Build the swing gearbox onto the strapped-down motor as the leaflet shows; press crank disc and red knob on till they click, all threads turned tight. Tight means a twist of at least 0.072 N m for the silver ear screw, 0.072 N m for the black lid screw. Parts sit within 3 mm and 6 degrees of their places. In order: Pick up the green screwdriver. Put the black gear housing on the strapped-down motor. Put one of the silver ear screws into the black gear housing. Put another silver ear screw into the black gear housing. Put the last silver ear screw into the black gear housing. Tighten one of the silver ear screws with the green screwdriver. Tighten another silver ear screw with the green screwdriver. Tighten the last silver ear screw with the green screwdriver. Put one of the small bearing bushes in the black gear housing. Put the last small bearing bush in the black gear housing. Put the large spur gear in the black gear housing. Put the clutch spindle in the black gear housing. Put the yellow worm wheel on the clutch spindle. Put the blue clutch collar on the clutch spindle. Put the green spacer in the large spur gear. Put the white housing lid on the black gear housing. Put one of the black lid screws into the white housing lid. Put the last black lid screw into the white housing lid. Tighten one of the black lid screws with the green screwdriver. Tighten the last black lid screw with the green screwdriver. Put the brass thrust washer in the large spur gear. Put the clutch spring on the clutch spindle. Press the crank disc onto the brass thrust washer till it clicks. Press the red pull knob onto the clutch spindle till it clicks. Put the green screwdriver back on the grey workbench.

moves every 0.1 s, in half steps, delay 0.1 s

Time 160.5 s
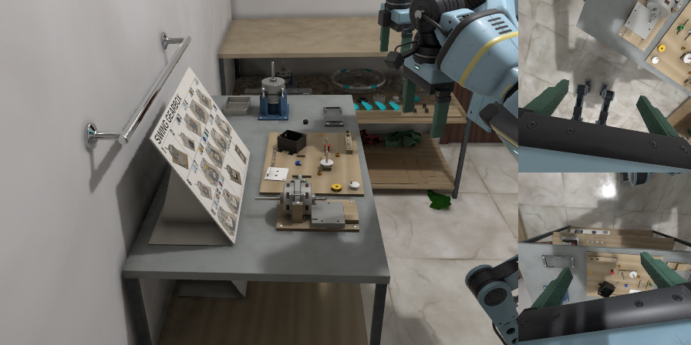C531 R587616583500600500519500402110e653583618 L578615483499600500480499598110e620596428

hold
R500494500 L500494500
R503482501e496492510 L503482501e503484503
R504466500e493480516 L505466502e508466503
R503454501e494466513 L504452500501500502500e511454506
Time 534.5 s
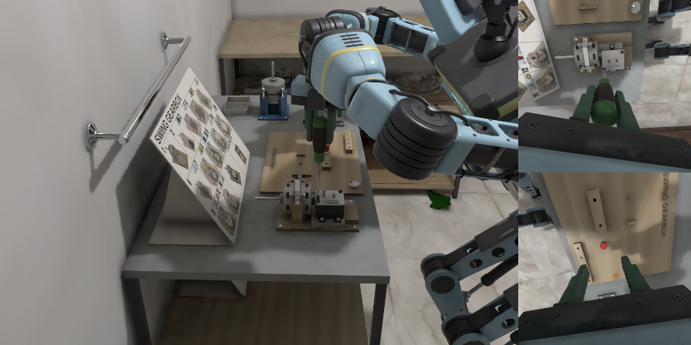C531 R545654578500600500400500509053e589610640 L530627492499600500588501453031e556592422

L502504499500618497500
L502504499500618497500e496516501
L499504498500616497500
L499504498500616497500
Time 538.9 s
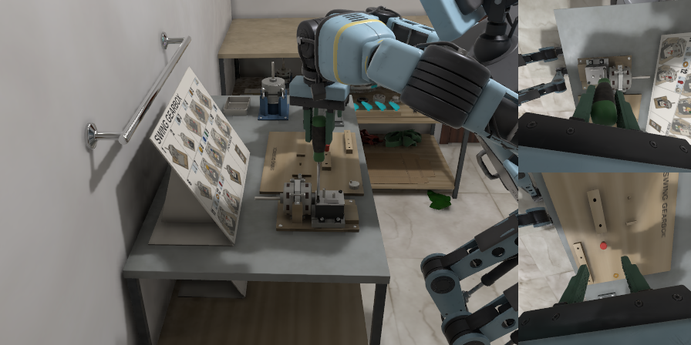C531 R545654578500600500400500509053e590610640 L529627492500600500407500536031e565573423

hold
hold
L497504500500550500500e481538491
L498504501500598500500
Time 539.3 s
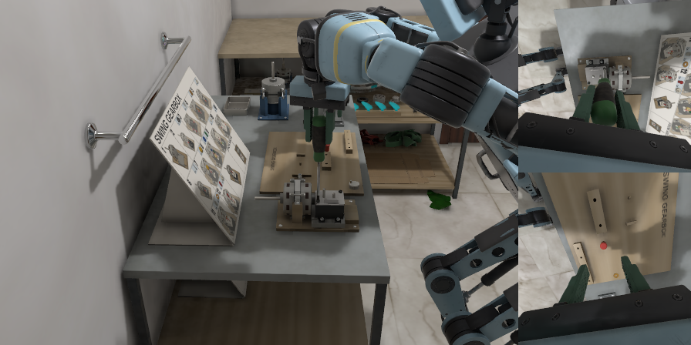C531 R545654578500600500400500509053e590610640 L529627492500600500408500540031e565573423

L497504500502614499500
L498504501502616499500e489524495
L500504500502616499500
L501504502500616500500
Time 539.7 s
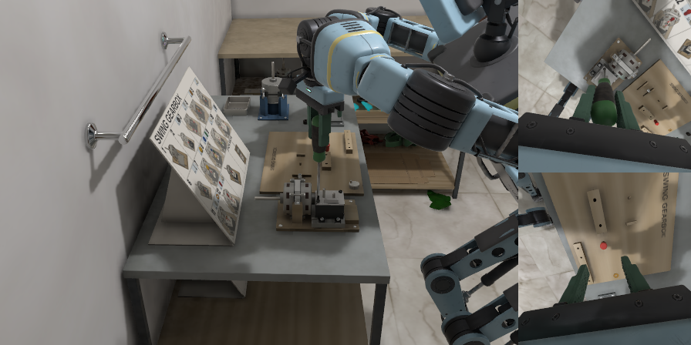C531 R545654578500600500400499509053e589610640 L529627492500600500469500595031e560581422

L500504500502612499500e494512499
L500504500502608499500
L500504500502612499500e494514499
L500504500500614500500
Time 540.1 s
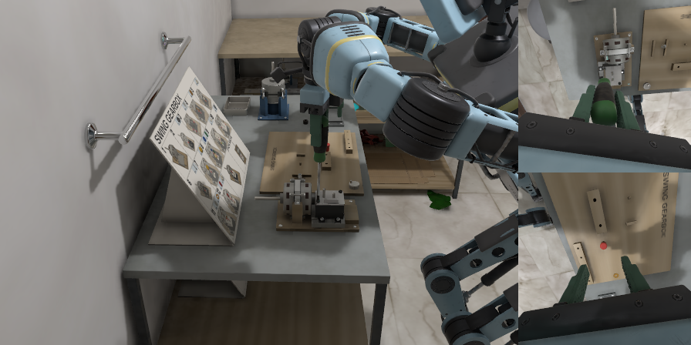C531 R545654578499600500400499509053e589610640 L529627492500600500540500592031e559584422

L500504500500616500500
L500504500502616499500e493518500
L500504500502618499500
L500504500500616500500
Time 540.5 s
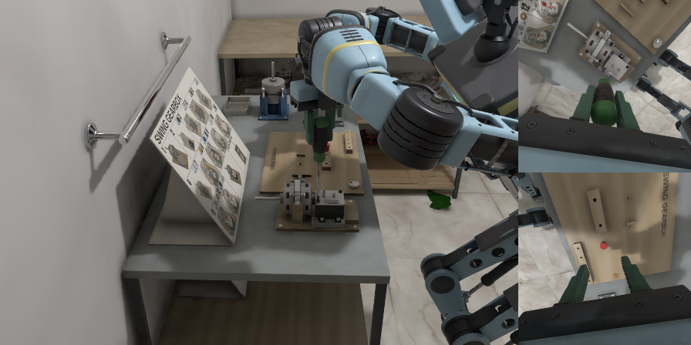C531 R545654578500600500400500509053e589610640 L529627492500600500598500519031e557588422

L500504500500616500500e493522500
L500504500502618499500
L499504498502618499500e496516498
L499504498500618500500
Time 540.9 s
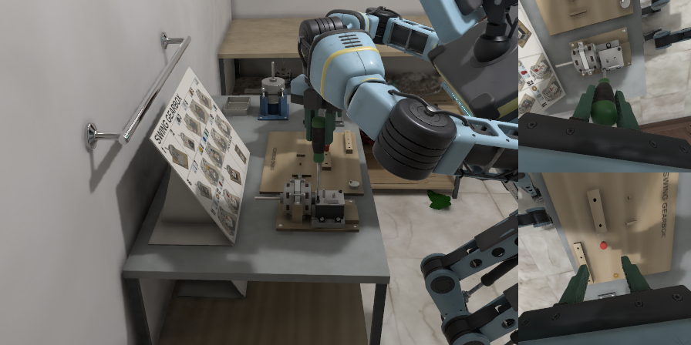C531 R545654578500600500400500509053e589610640 L529627492500600500578500438031e556593422

L499504498500616500500
L499504498500616500500e496516501
L499504498500618500500
L499504498500614500500
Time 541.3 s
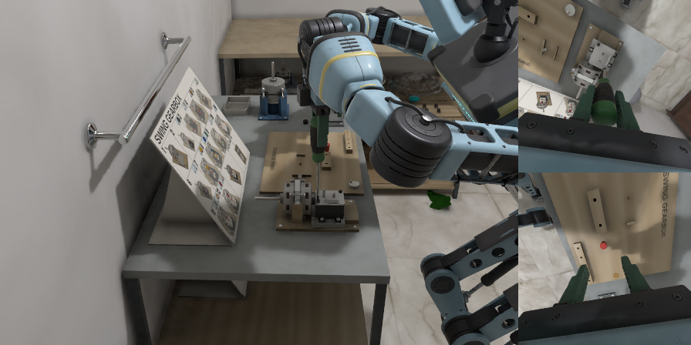C531 R545654578500600500400500509053e589610640 L529627492500600500515500401031e555596423

L499498498500578500500
L497490500500530500500
L500488500498468501500
L501492502498416501500
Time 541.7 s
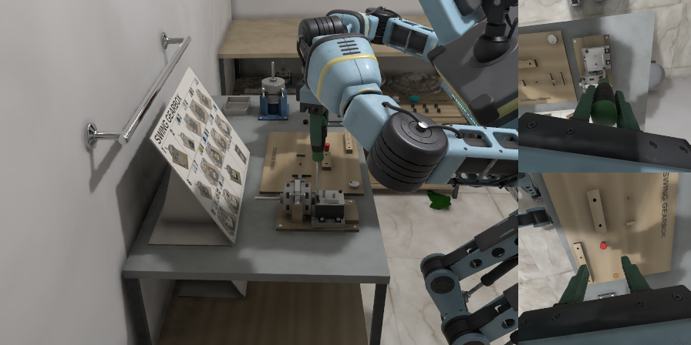C531 R545654578500600500400500509053e589610640 L529626492500600500463500407031e554598423

L501498502498392501500
L500500500500384500500e505486494
L501500502500386500500
L501500502500384503500
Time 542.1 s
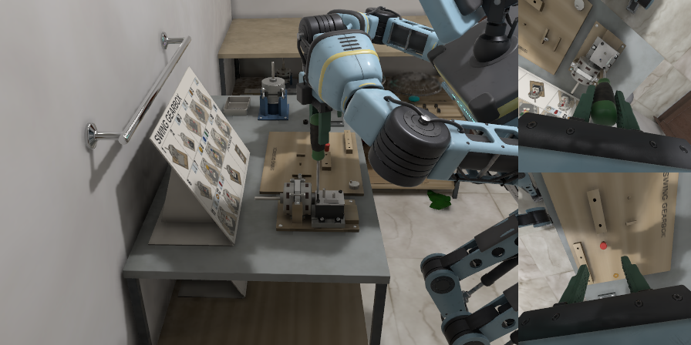C531 R545654578500600500400500509053e589610640 L529626492500600500530500405031e555596423

L501500502498382501500e506482498
L500498500500384500500
L500498500500384500500
L498500501498384501500e506480501
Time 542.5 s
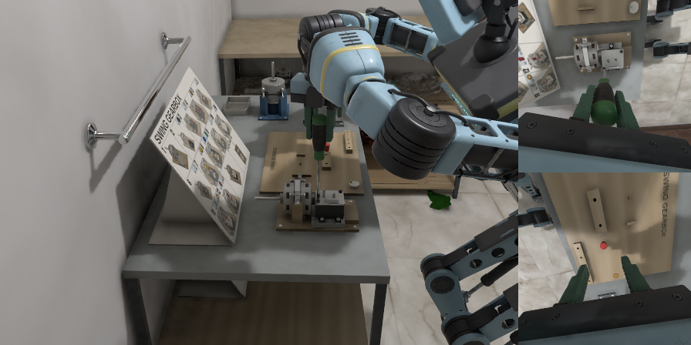C531 R545654578500600500400500509053e589610640 L529626492500600500596500472031e556593423

L498500501498384501500
L498498501500384503500
L500500500501384502500e509478496
L500500500500386500500
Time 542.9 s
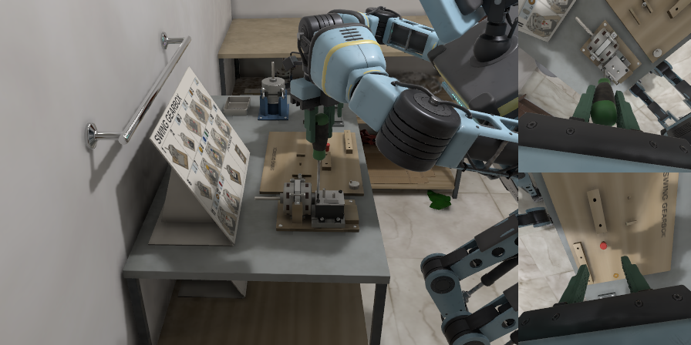C531 R545654578500600500400500509053e589610640 L529626493500600500584501555031e557589423

L499498498500384500500
L499500498498384501500e509480499
L497500500500386503500
L500498500501386502500e510476500
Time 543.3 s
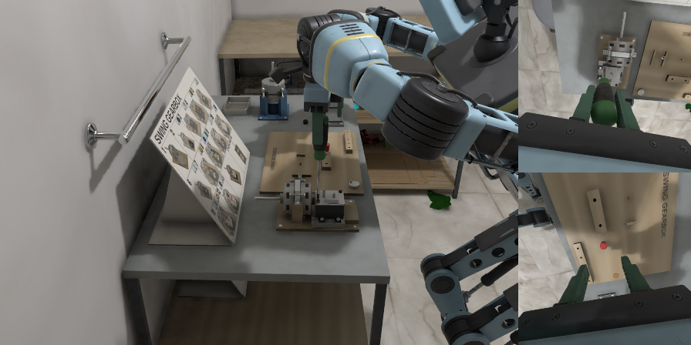C531 R545654578500600500400500509053e589610640 L529626492500600499513501599031e559585422

L500498500500384500500
L499498498500384500500
L500500500498384501500e514472502
L502500499498386501500
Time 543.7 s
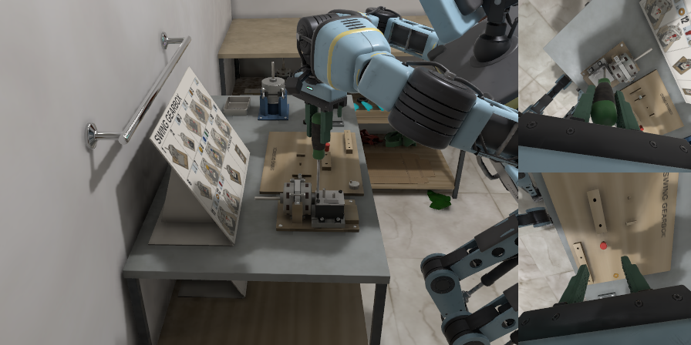C531 R545654578500600500400500509053e589610640 L529626492500600500433500574031e561580422

L502498499500424503500
L500500500501468502500
hold
hold
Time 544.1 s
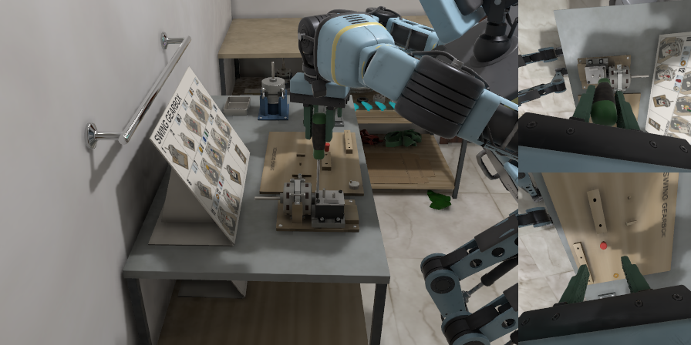C531 R545654578500600500400500509053e589610640 L529626492499600500407499536031e563576422

L499506498499500498500
L500512497499508498500
L500512500500548497500
L500506500502592499500e489522498
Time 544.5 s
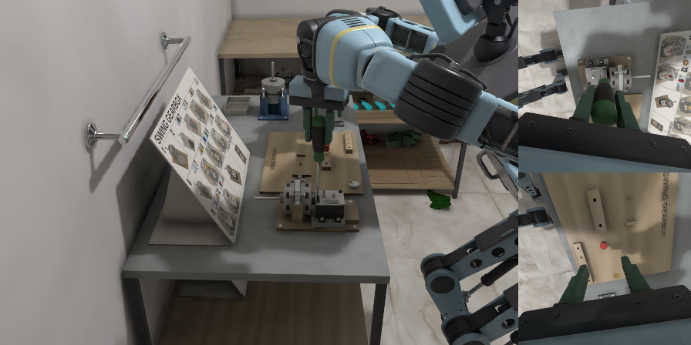C531 R545654578500600500400500509053e589610640 L529627492500600500409500542031e562577422

L500504500502614499500
L500504500502616499500e488522501
L501504502500616497500
L501504502500616497500
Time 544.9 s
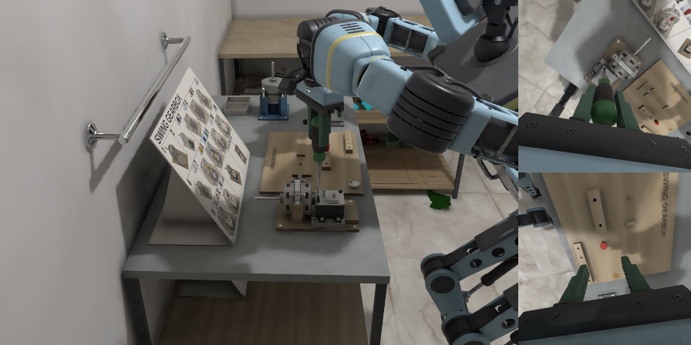C531 R545654578500600500400500509053e589610640 L529627492500600500469500595031e560582422

L501504502502618499500e490524500
L502504499502616499500
L502504499502616499500e491520501
L500504500500618497500
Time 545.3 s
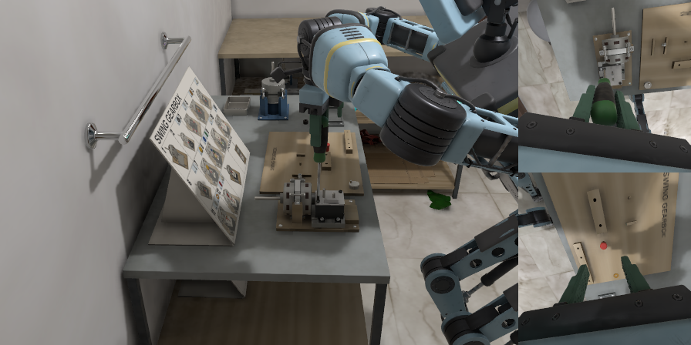C531 R545654578500600500400500509053e589610640 L529627492500600500552500585031e558587422

L500504500500618497500e492518503
L502504499500618497500
L502504499502618499500
L502504499502618499500e492520503
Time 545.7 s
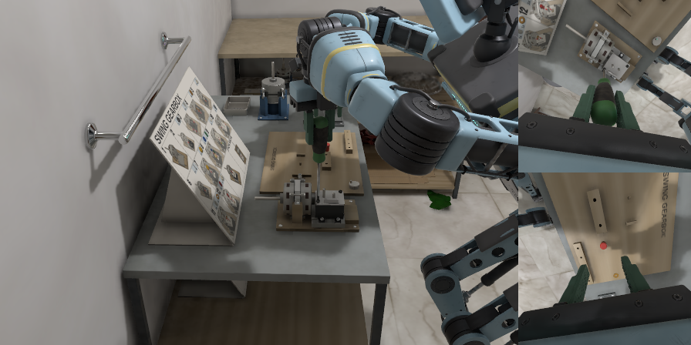C531 R545654578500600500400500509053e589610640 L529627492500600500599500515031e556591422

L502504499500618497500
L502504499500618497500e496516501
L502504499500618497500
L502504499500618497500
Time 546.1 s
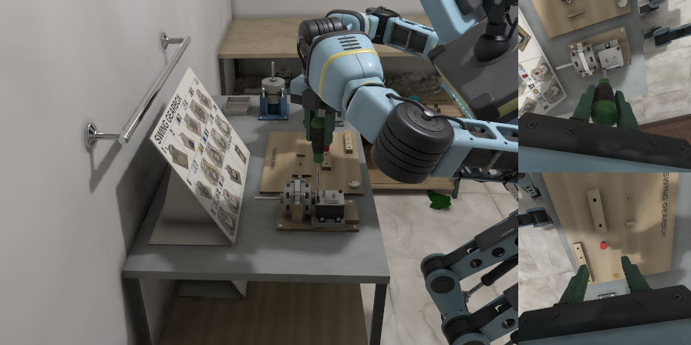C531 R545654578500600500400500509053e589610640 L529627492500600500576500435031e555594422

L500504497502618499500e496516501
L500504497502618499500
L499504498499618498500
L500504500499610498500e496512505
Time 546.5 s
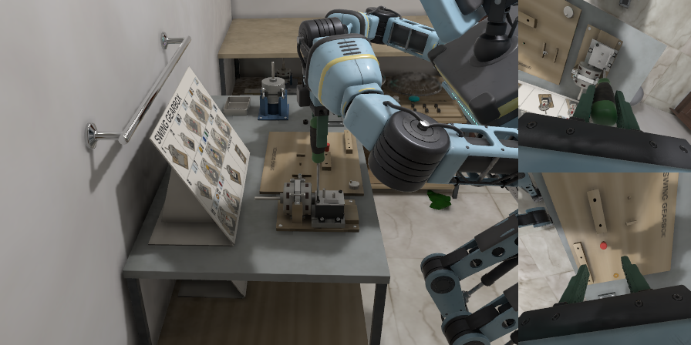C531 R545654578499600500400499509053e590610640 L529627492500600500499500400031e554598423

L499498498499568498500e501494502
L500490497500518500500
L502490499500458500500e504480499
L501494502498410501500e506478498
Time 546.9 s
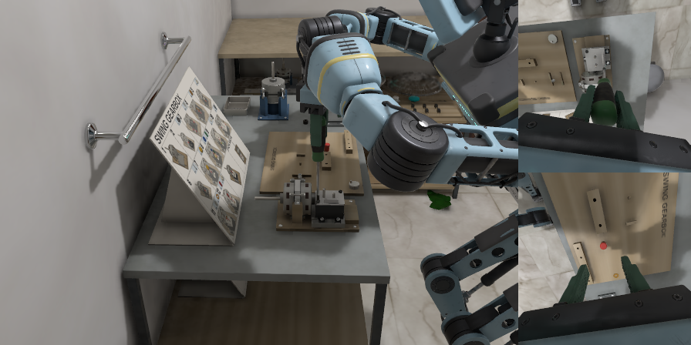C531 R545654578500600500400500509053e589610640 L529626492500600500465500406031e554598423

L501498502498388501500
L500500500498386501500
L500498500498384501500e506480498
L501498502498382501500
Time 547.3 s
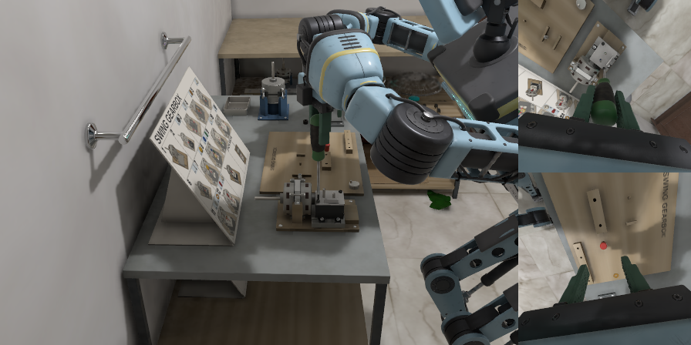C531 R545654578500600500400500509053e589610640 L529626492500600500544500410031e555595423

L501498502498384501500e506480501
L498502501498384501500
L498500501498384501500e509478496
L500500500500384500500
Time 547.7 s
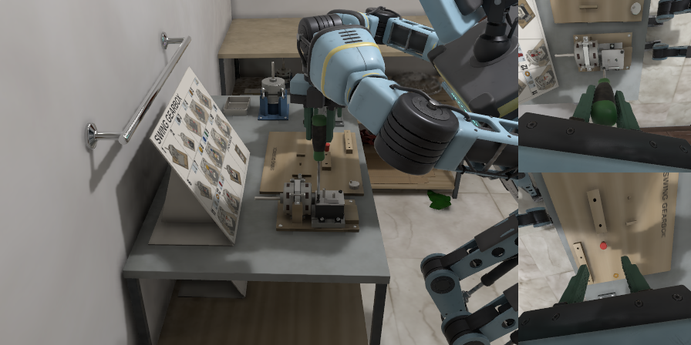C531 R545654578500600500400500509053e589610640 L529626492500600499597499476031e556591423

L500498500498386501500
L498500501498386501500e507482500
L498498501498384501500
L499498498498384501500e510478498
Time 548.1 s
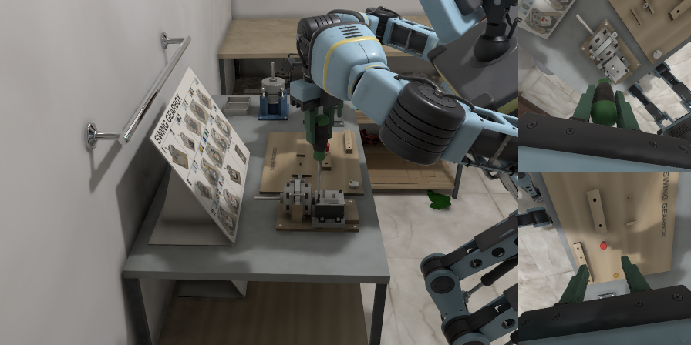C531 R545654578500600500400500509053e589610640 L529626493501600499587500549031e558586422

L500500500498384501500
L500500500498386501500e512476499
L500498500500386503500
L499498498498382501500e513474501
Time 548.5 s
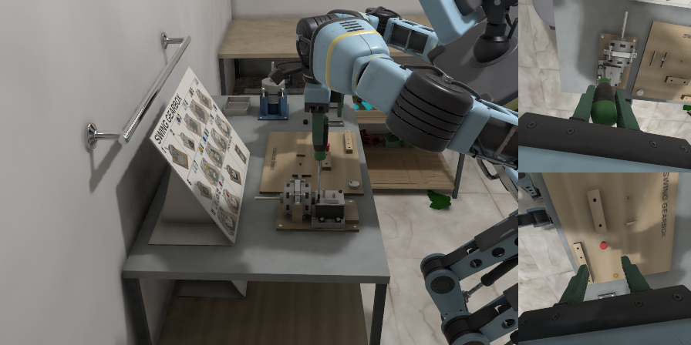C531 R545654578500600500400500509053e589610640 L529626492501600499520500598031e560582423

L499500498498382501500
L499500498498384501500e514474502
L502500499498386501500
L502498499498392501500
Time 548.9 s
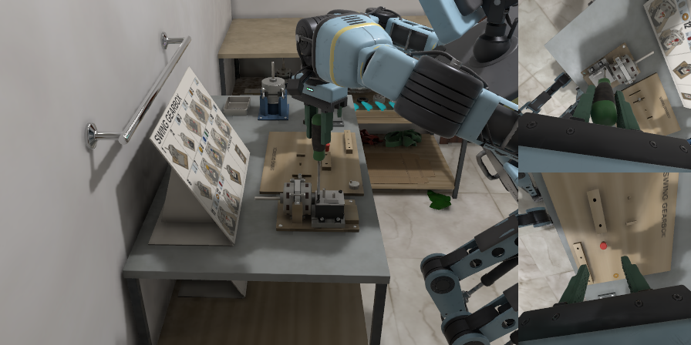C531 R545654578500600500400500509053e589610640 L529626492501600499437501578031e563576423

L500498500500432500500e510482503
hold
hold
hold
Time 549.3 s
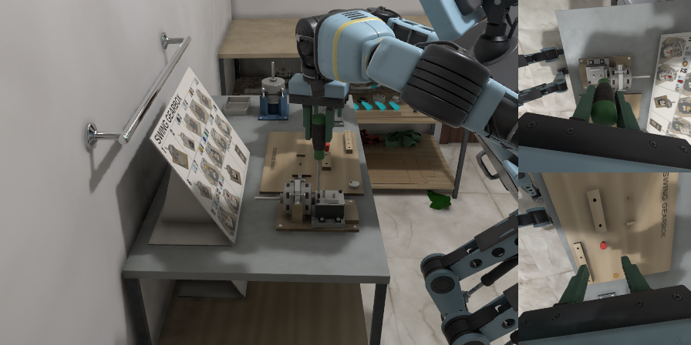C531 R545654578500600500400500509053e589610640 L529626492501600500407501537031e565573424

L500508500500500503500
L501514502500506503500e490520492
L501512502500546500500e481536491
L500506500500590500500e483536493
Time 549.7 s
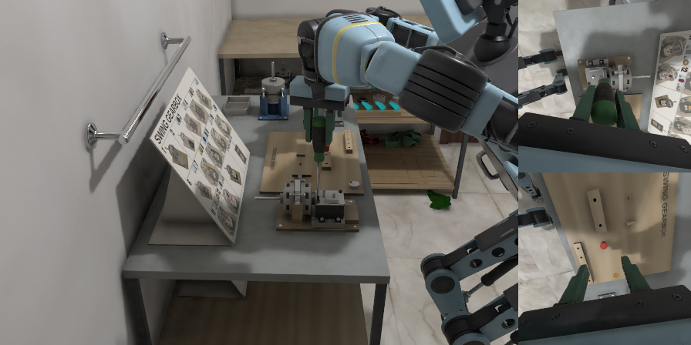C531 R545654578499600500400499509053e589610640 L529627492500600499409500542031e564574423

L498504501502612499500
L498506501502616499500e488526496
L500506500502616499500
L501506502502618499500
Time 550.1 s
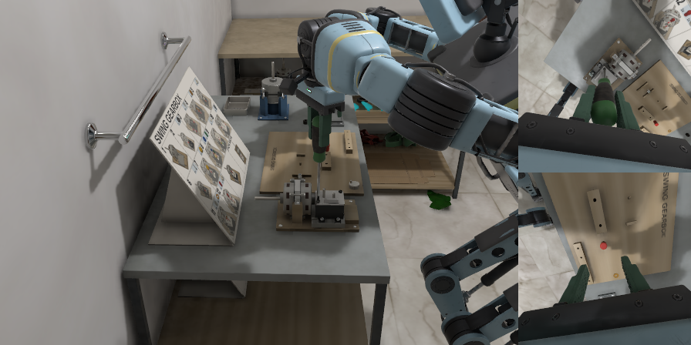C531 R545654578499600500400499509053e589610640 L529627492500600500468500595031e561581422

L500506500502614499500e491518501
L500506500500610497500e497506500
L501506502500610500500
L501506502500614500500
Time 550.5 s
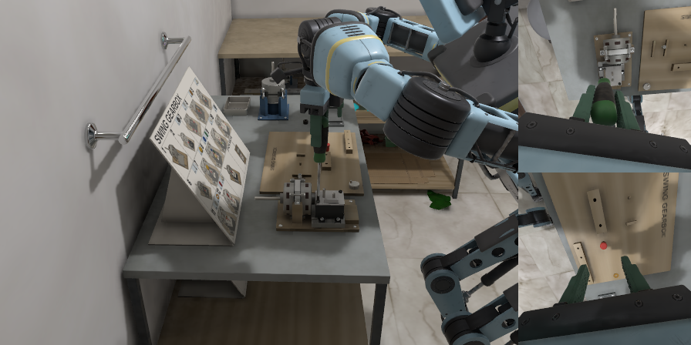C531 R545654578499600500400499509053e589610640 L529627493499600500549500587031e559584422

L500506500500616497500e491522501
L500506500500618497500
L502506499502618499500
L502506499502616499500e494516499
